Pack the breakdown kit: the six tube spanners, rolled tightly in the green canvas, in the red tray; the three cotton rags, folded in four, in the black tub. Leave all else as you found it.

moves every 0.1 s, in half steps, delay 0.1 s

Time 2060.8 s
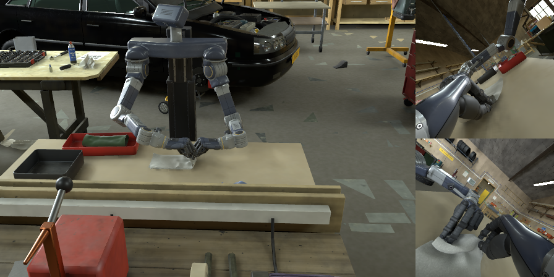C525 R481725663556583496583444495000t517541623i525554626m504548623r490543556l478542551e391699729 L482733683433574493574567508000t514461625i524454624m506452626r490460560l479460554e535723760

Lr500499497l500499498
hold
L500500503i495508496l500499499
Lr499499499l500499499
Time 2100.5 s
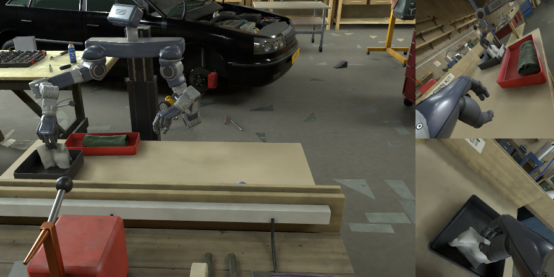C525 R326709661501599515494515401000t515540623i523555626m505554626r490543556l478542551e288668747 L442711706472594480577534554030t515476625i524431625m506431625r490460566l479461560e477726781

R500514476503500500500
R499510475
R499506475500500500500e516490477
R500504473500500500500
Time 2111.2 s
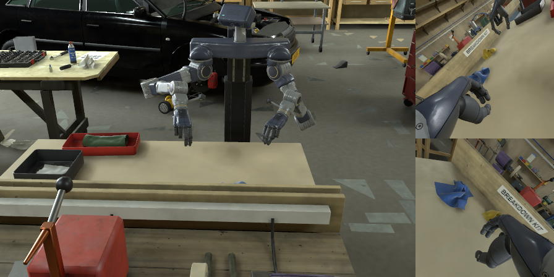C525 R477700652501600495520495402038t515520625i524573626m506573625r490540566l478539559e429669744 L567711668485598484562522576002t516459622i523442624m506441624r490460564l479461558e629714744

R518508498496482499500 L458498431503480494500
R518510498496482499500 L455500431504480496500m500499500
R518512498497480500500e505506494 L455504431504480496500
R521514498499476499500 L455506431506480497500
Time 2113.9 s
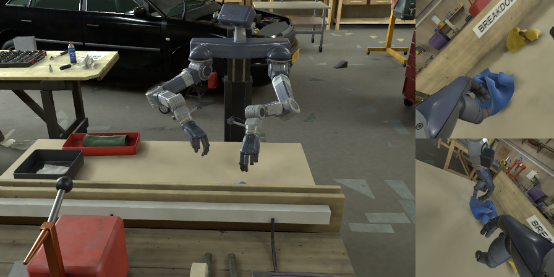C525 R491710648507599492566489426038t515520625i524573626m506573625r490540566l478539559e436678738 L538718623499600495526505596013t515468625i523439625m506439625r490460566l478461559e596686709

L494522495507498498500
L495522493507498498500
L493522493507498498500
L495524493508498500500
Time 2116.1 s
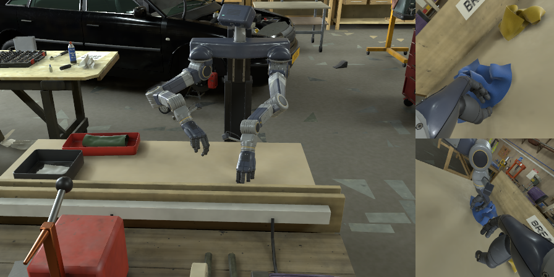C525 R491710648508599492566489426038t515520625i524573626m506573625r490540566l478539559e436678738 L535734619502600507524493597014t515468625i523439625m506438625r490460566l478461559e582680709

L503500506
L503500506m501500500
hold
hold
hold
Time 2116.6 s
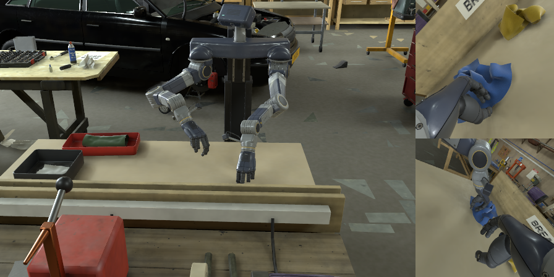C525 R491710648508599492566489426038t515520625i524573626m506573625r490540566l478539559e436678738 L535734620502600507524493597014t515468625i523439625m507438625r490460566l478461559e582680709

L503500508m499501500
L504500517
L505500524i501499501
L505500527
L504500528
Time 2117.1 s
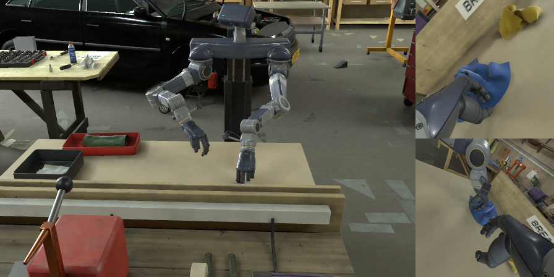C525 R491710648508599492566489426038t515520625i524573626m506573625r490540566l478539559e436678738 L535734623502600506524493597014t515468625i524438626m506439625r490460566l478461559e587685710

L504502528
L503502530
L504500531m500499500
L506500532i500501499
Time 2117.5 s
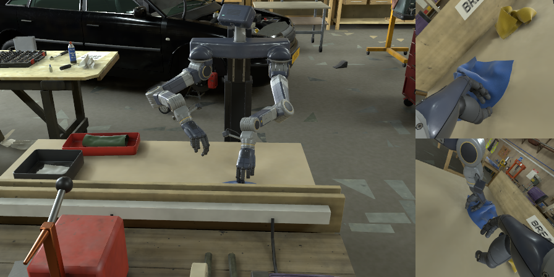C525 R491710648508599492566489426038t515520625i524573626m506573625r490540566l478539559e436678738 L535734628502600506524494597014t515468625i524438626m506439625r490460566l478461559e591690712

L504500534i499501499
L504500534
L504500534
L503500535
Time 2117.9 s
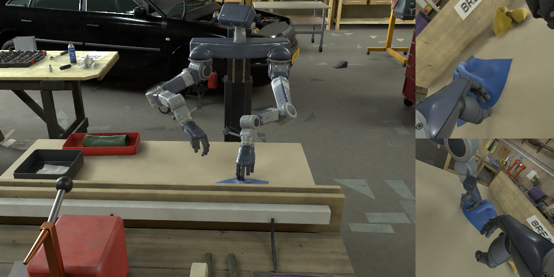C525 R491710648508599492566489426038t515520625i524573626m506573625r490540566l478539559e436678738 L536734635502600506524493597014t515468625i523439625m506438625r490460566l478461559e596695714

L503500532
L503500532
L504502534
L503502532
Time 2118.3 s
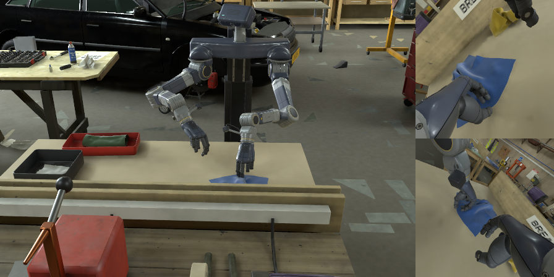C525 R491710648508599492566489426038t515520625i524573626m506573625r490540566l478539559e436678738 L536734642502600506524493597014t515468625i523439625m506439625r490460566l478461559e599699717

L503502532i501500500m501500500
L504504531
L504502528
L502502527i500499501m500500501
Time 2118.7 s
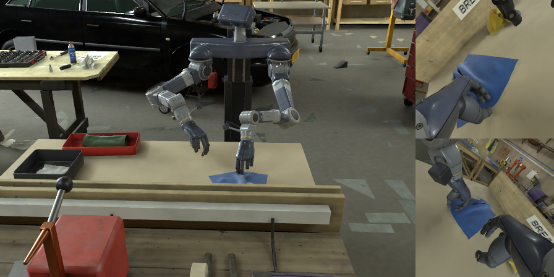C525 R491710648508599492566489426038t515520625i524573626m506573625r490540566l478539559e436678738 L536734648501600506523494597013t515468625i524439625m507439625r490460566l478461559e601703720

L502502527
L504502525
L504502522
L502502515
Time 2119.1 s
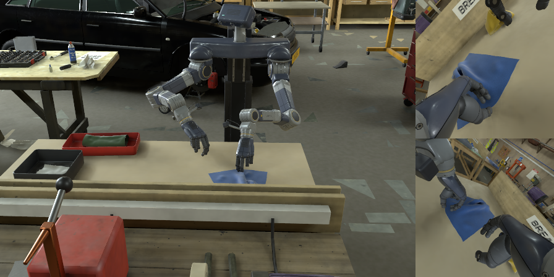C525 R491710648508599492566489426038t515520625i524573626m506573625r490540566l478539559e436678738 L537734653501600506523494597014t515468625i524438626m507439626r490460566l478461559e602705722

Li499500500m499500500
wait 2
Li500501500
L503498503t500503500i500497500m500496500
L509484502496506502500t500512500i500487499m500486499
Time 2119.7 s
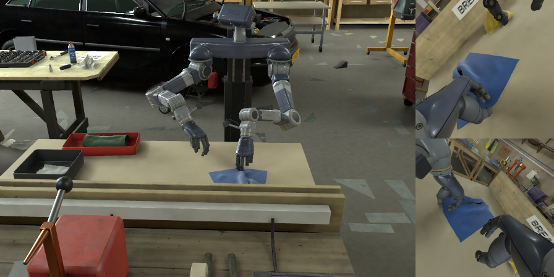C525 R491710648508599492566489426038t515520625i524573626m506573625r490540566l478539559e436678738 L537734655502600506523493597014t515468625i523439626m506439626r490460566l478461559e602706722

L514468502492514503500i500485499m500486499
L527460500492520503500i500491500m500492500
L537460496494526503500i500499500m500499500
L538470491496528502500
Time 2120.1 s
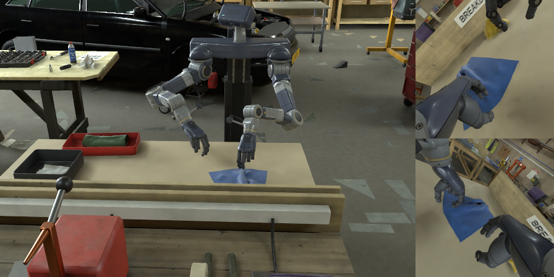C525 R491710648508599492566489426038t515520625i524573626m506573625r490540566l478539559e436678738 L541728655500600501535499594039t515479625i523425625m506425625r490460566l478461559e608706724

L535478492499530501500
L536482490500532500500
L538482489500532500500
L541482488500530500500
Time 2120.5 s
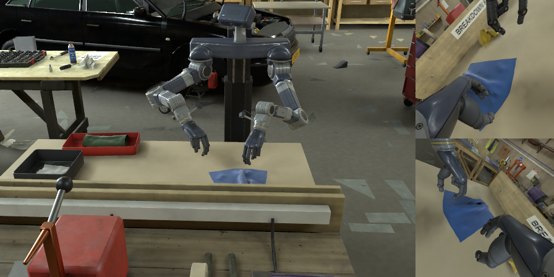C525 R491710648507599492566489426038t515520625i524573626m506573625r490540566l478539559e436678738 L549723652500600500556500583038t515480625i523427625m506426625r490460566l478461559e614704723

L542484490500530500500
L539484490501528501500
L535486492501526501500e519478491
L528488493500520500500
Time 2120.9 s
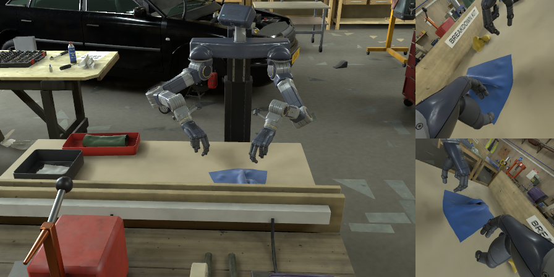C525 R491710648507599492566489426038t515520625i524573626m506573625r490540566l478539559e436678738 L557720649500600501572500569038t515480625i523427625m506426625r490460566l478461559e619700722

L517492496500514500500
L508496500
hold
hold
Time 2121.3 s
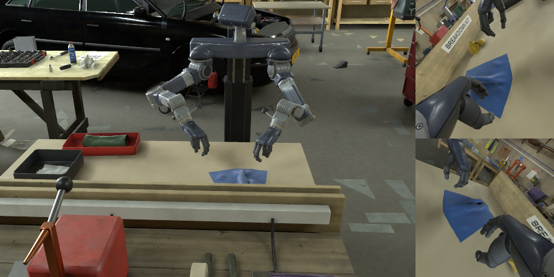C525 R491710648507599492566489426038t515520625i524573626m506573625r490540566l478539559e436678738 L560718648500600501578500562038t515480625i523427625m506426625r490460566l478461559e620699722

hold
hold
R507506501499498501500t500501500m500499500 L501504501t500499499i500501500m500501500
R516516501500496503500 L503508503
R524526500503494503500 L506514503497498500500t500499500
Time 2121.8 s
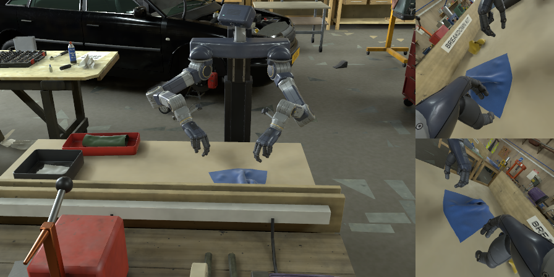C525 R492712647507599492567490427037t515521625i524573626m506573625r490540566l478539559e437679738 L560719648500600501578499562036t515479624i523427625m506427625r490460566l478461559e620699722

R527532500503492503500 L506516503
R527534500503492503500e516502482 L506518503499498501500
R527534500503492506500e518504484 L506518503497498503500
R525532499503494506500e521508484 L506518503
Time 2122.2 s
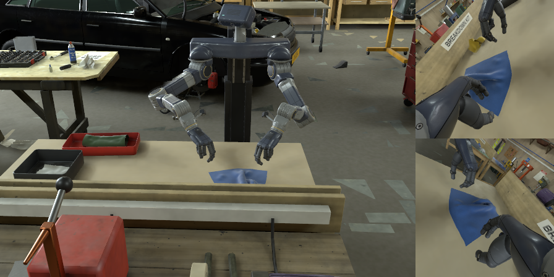C525 R498719647504600495572494431036t515521625i524573626m506572625r490540566l478539559e440680734 L562724648499600499577501564036t515478624i523428625m506427625r490460566l478461559e620703725

R527532500503492503500e521506484 L506518503499498501500
R524534500503492503500e521510486 L506520503
R521536501503494503500e522514488 L504522501497498500500
R513536501e517514494 L503526503
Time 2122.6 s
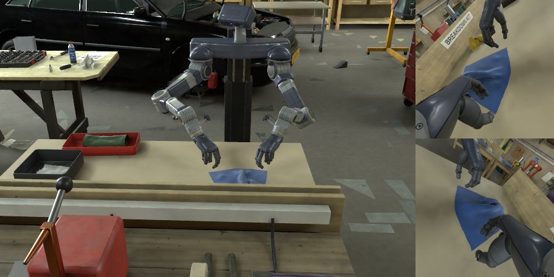C525 R503727647502600498576497435036t515521625i524573626m506572625r490540566l478539559e445682731 L563728648498600498576503565036t515478624i523428625m506427625r490460566l478461559e620705727

R506534503 L500528503
R502526504 L500524503
R501516501 L500516503
R501508501 L501508501
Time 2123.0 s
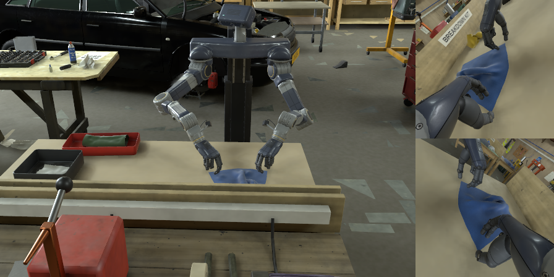C525 R503733647502600498576498435036t515521625i524573626m506572625r490540566l478539559e446685732 L563733648498600498576503565036t515478624i523428625m506427625r490460566l478461559e620707729

hold
R500498503
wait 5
L499498501
hold
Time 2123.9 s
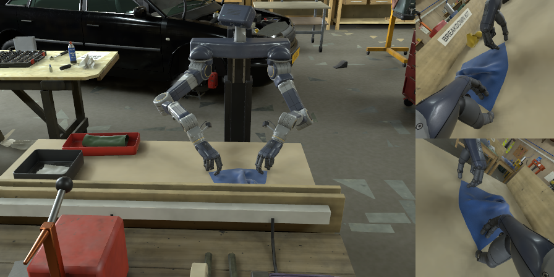C525 R503734647502600498576498435036t515521625i524573626m506572625r490540566l478539559e446685732 L563734648498600498576503565036t515478624i523428625m506427625r490460566l478461559e620707729

hold
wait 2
R500502503 L500500503
L500502503
R501504501 L500504503
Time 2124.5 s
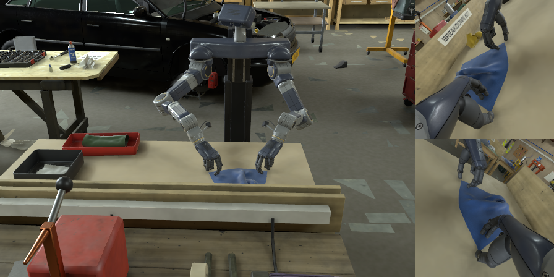C525 R503734647502600498576498435036t515521625i524573626m506572625r490540566l478539559e446685732 L562734648498600498576503565036t515478624i523428625m506427625r490460566l478461559e620707729

R500504500 L501504501
R500504503 L501506501
R500506503 Lt500501500
hold
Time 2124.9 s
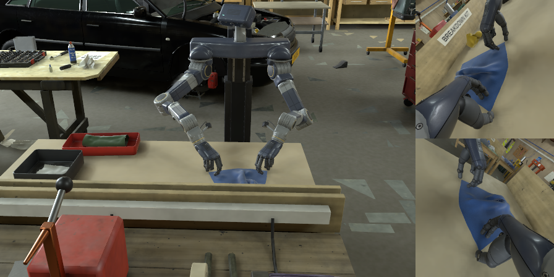C525 R503734647502600498576497435036t515521624i524573626m506572625r490540566l478539559e446686732 L563734648498600497576503565035t515478624i523428625m506427625r490460566l478461559e620707729

hold
Rt501502500i500498500m500498500 Lt499500500m500501500
Rt500505500i500494500m500495500 Lt500496500i500504500m500504500
R500504500m500495500
Rt500505500i500494500m500495500 L500504500i500504500m500504500
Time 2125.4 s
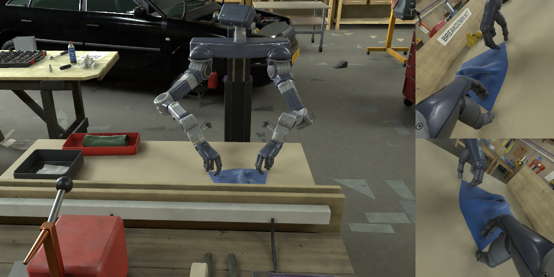C525 R503734647502600499576498435030t515523625i524568626m506568625r490540566l478539559e447685732 L563734648498600498576503565032t515477624i523430625m506430625r490460566l478461559e620707729

Rt500506500i500494500m500495500 Lt500495500i500504500m501504500
R501504501i500494500m500495500 L499504501i500504500m501504500
Rt500506500i500494500m500495500 Lt500495500i500504500m500504500
R501502501t500507500i499494500m500495500 Lt500494500i500504500m500504500
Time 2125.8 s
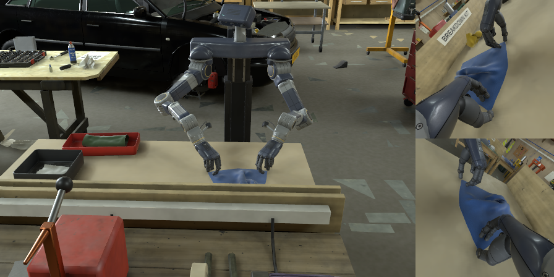C525 R503734647502600499576498435020t515526625i524561626m506562625r490540566l478539559e447685732 L563734648499600498576503565025t515475625i523435625m507435625r490460566l478461559e620707729

Rt500507500i499494500m500495500 Li500504500m500504500
Rt500508500i500494500m500495500 Lt500493499i500504500m500504500
R500504503t500508500i500494500m500495500 L499502501t500493499i500504500m500504500
Rt500508499i500493499m500495500 Lt500494499i500504500m500504500
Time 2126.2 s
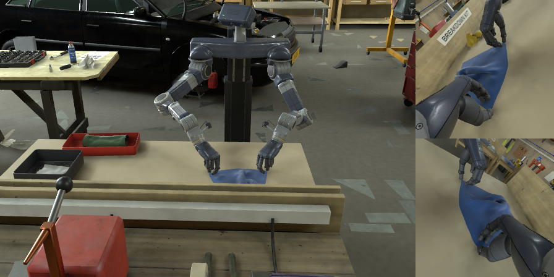C525 R504734647502600498576498435007t515533626i524554626m506556626r490540566l478539559e447685732 L563734648498600498576503565014t515469624i523440625m506440625r490460566l478461559e620707729

Rt500509499i500493499m500495500 Lt500496500i500504500m500505500
Rt500509499m500494500 L501502501t500496500i500504500m500505500
R501502501t500507499m500494499 Lt500496500i500505500m500505500
Rt500507499m500495499 L501504501t500496500i500505500m500505500
